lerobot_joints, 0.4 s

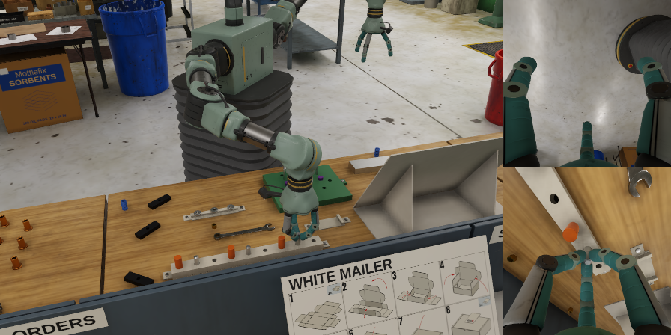R joints 95 57 -109 63 -108 92 81, 540 -514 56, 0 0 -100, 25 97 0, 6, tips 0 -10 146, 10 5 146, -10 5 146. L joints -10 120 5 106 -89 92 -100, 375 475 235, 0 0 -100, 0 -100 0, 142, tips 0 82 147, 71 -41 147, -71 -41 147. Torso joints 368. Base. Camera 916 -1309 788, -46 72 -52, 85 52 -3
{"right_j1.pos": 94.6, "right_j2.pos": 57.1, "right_j3.pos": -109.3, "right_j4.pos": 63.3, "right_j5.pos": -108.0, "right_j6.pos": 92.4, "right_j7.pos": 81.4, "right_grip.pos": 4, "right_thumb_x.pos": 0.0, "right_thumb_y.pos": -9.9, "right_thumb_z.pos": 145.6, "right_index_x.pos": 10.0, "right_index_y.pos": 5.4, "right_index_z.pos": 145.8, "right_middle_x.pos": -9.9, "right_middle_y.pos": 5.2, "right_middle_z.pos": 146.0, "left_j1.pos": -9.7, "left_j2.pos": 120.5, "left_j3.pos": 5.2, "left_j4.pos": 106.1, "left_j5.pos": -89.4, "left_j6.pos": 91.6, "left_j7.pos": -100.3, "left_grip.pos": 100, "left_thumb_x.pos": 0.0, "left_thumb_y.pos": 82.0, "left_thumb_z.pos": 146.6, "left_index_x.pos": 71.1, "left_index_y.pos": -41.0, "left_index_z.pos": 146.5, "left_middle_x.pos": -71.1, "left_middle_y.pos": -41.0, "left_middle_z.pos": 146.5, "t1.pos": 367.8, "forward.pos": 0.0, "left.pos": 0.0, "turn_left.pos": 0.0}

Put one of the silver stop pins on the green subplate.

{"right_j1.pos": 99.8, "right_j2.pos": 57.8, "right_j3.pos": -110.2, "right_j4.pos": 68.3, "right_j5.pos": -110.0, "right_j6.pos": 97.1, "right_j7.pos": 83.4, "right_grip.pos": 6, "right_thumb_x.pos": 0.0, "right_thumb_y.pos": 6.7, "right_thumb_z.pos": 135.8, "right_index_x.pos": -12.1, "right_index_y.pos": -7.5, "right_index_z.pos": 129.8, "right_middle_x.pos": 13.0, "right_middle_y.pos": -7.9, "right_middle_z.pos": 129.2, "left_j1.pos": -9.7, "left_j2.pos": 120.5, "left_j3.pos": 5.2, "left_j4.pos": 106.1, "left_j5.pos": -89.4, "left_j6.pos": 91.6, "left_j7.pos": -100.3, "left_grip.pos": 100, "left_thumb_x.pos": 0.0, "left_thumb_y.pos": 82.0, "left_thumb_z.pos": 146.6, "left_index_x.pos": 71.1, "left_index_y.pos": -41.0, "left_index_z.pos": 146.5, "left_middle_x.pos": -71.1, "left_middle_y.pos": -41.0, "left_middle_z.pos": 146.5, "t1.pos": 367.8, "forward.pos": -0.1, "left.pos": 0.1, "turn_left.pos": 0.0}
